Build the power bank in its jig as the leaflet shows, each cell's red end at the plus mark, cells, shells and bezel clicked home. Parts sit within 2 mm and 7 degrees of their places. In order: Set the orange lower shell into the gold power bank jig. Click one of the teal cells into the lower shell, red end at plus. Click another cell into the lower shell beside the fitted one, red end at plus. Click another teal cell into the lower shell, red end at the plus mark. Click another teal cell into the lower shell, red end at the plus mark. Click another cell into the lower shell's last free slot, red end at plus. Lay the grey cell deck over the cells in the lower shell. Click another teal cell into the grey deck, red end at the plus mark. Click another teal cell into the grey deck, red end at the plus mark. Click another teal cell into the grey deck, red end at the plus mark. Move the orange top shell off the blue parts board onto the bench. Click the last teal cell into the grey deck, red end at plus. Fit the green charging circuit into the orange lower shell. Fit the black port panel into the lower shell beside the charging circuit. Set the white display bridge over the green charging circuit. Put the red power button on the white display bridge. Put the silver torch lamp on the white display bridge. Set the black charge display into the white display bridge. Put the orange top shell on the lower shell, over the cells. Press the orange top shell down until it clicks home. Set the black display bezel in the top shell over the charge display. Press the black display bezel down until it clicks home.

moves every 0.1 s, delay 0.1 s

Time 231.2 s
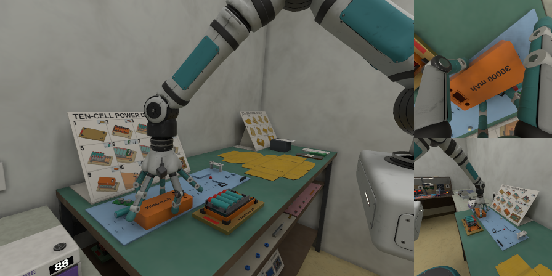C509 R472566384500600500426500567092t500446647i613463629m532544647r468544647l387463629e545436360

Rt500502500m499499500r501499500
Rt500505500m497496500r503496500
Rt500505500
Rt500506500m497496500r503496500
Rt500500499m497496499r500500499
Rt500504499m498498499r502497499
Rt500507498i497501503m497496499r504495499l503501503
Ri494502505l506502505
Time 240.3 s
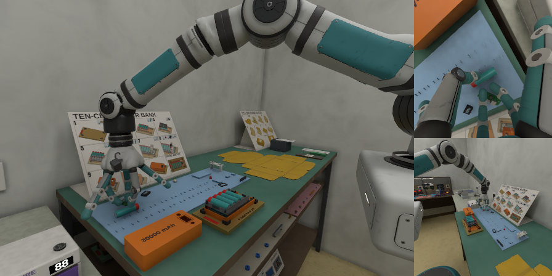C509 R448564380508599493423511563026t500479646i613463629m512517647r487517647l387463629e531454361

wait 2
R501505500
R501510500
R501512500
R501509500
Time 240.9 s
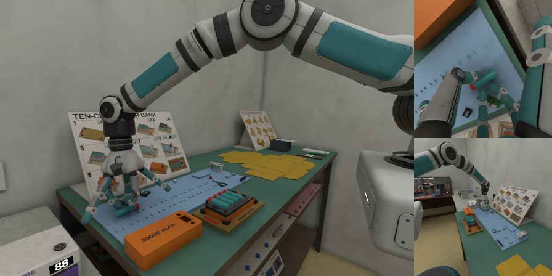C509 R448568380508599493423511563026t500479646i613463629m512517647r487517647l387463629e530456361

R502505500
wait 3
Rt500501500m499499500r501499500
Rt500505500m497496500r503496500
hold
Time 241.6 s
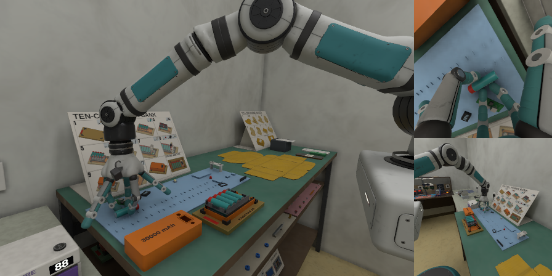C509 R448569380508599493423511563025t500480646i613463629m512517647r488517647l387463629e529457361

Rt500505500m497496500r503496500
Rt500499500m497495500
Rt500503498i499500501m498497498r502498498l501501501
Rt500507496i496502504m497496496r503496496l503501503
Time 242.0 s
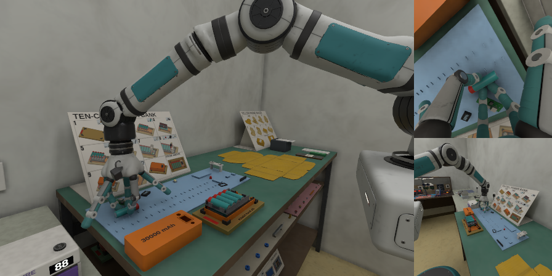C509 R448569380508599493423511563018t500482647i613463629m510514648r490514647l387463629e529457361

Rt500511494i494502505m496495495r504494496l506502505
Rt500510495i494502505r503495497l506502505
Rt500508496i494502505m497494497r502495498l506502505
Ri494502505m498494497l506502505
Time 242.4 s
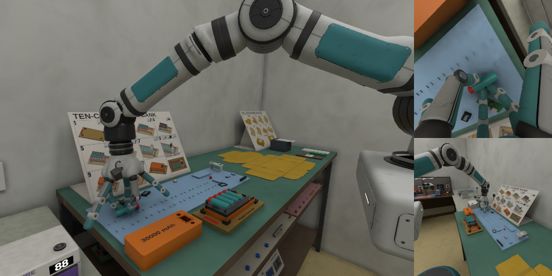C509 R448570380508599493423511563016t500484646i606465635m509514646r491513646l393465634e529457361

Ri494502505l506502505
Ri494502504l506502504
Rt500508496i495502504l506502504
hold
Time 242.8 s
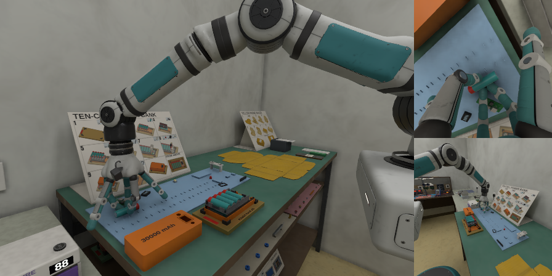C509 R448570380508599493423511563016t500484646i600468640m509513646r491513646l400467639e529457361

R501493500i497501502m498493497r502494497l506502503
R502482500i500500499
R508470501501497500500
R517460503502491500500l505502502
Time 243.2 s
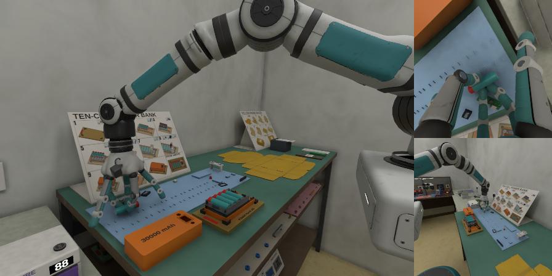C509 R449565380508599494423511563016t500484646i595469643m509513646r491513646l406470643e532453361

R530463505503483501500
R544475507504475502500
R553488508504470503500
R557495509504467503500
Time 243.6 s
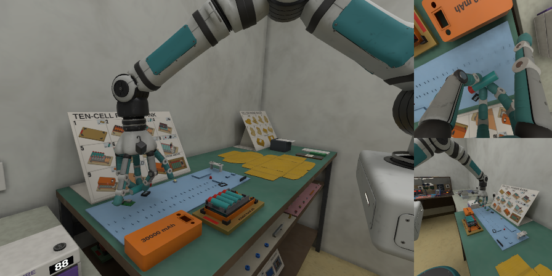C509 R463552383507600501408506538016t500484646i595469643m509513646r491513646l410471644e545434358

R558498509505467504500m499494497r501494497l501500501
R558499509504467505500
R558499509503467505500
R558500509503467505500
